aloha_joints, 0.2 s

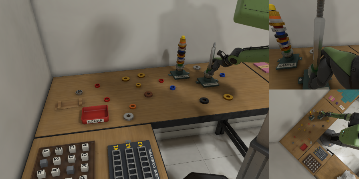R joints -15 24 81 -23 78, 421 -349 73, 40 32 -86, 62 -78 0, 24, tips 16 19 107, 17 72 108, 6 45 64, -10 42 57. Torso joints 891. Base. Camera -197 674 704, 66 -50 -56, -61 -79 -2
[-0.263, 0.421, 1.419, -0.403, 1.361, 0.25, 0.016, 0.019, 0.107, 0.017, 0.072, 0.108, 0.006, 0.045, 0.064, -0.010, 0.042, 0.057, 0.891, 0.000, 0.000, 0.000]

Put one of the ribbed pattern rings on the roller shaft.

[-0.265, 0.425, 1.420, -0.402, 1.365, 0.26, 0.016, 0.019, 0.107, 0.016, 0.076, 0.107, 0.006, 0.043, 0.071, -0.010, 0.042, 0.061, 0.891, 0.000, 0.000, 0.000]
